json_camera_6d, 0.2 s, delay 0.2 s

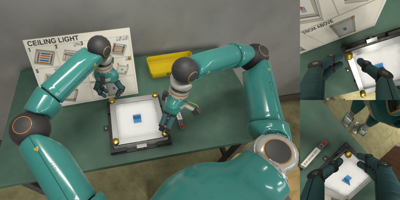R 68 86 693, -12 71 69, -47 57 -67, 33, tips 0 -26 146, 12 24 147, -12 24 147. L -159 -26 795, -1 58 81, 98 15 -10, 33, tips 0 26 145, 12 -24 146, -12 -24 146. Base. Camera 738, 1 -59 -81
{"right": {"position": [0.068, 0.086, 0.693], "rotation": [0.873, 0.404, -0.273, -0.474, 0.571, -0.671], "gripper": 0.033, "thumb": [0.000, -0.026, 0.146], "index": [0.012, 0.024, 0.147], "middle": [-0.012, 0.024, 0.147]}, "left": {"position": [-0.159, -0.026, 0.795], "rotation": [0.179, -0.798, 0.576, 0.984, 0.150, -0.099], "gripper": 0.033, "thumb": [0.000, 0.026, 0.145], "index": [0.012, -0.024, 0.146], "middle": [-0.012, -0.024, 0.146]}, "base": [0.000, 0.000, 0.000]}

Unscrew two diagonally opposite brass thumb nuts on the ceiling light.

{"right": {"position": [0.065, 0.089, 0.692], "rotation": [0.884, 0.382, -0.269, -0.464, 0.655, -0.596], "gripper": 0.032, "thumb": [0.000, -0.025, 0.145], "index": [0.012, 0.024, 0.147], "middle": [-0.012, 0.024, 0.147]}, "left": {"position": [-0.159, -0.027, 0.794], "rotation": [0.179, -0.799, 0.574, 0.984, 0.150, -0.099], "gripper": 0.033, "thumb": [0.000, 0.025, 0.145], "index": [0.012, -0.025, 0.146], "middle": [-0.012, -0.025, 0.146]}, "base": [0.000, 0.000, 0.000]}
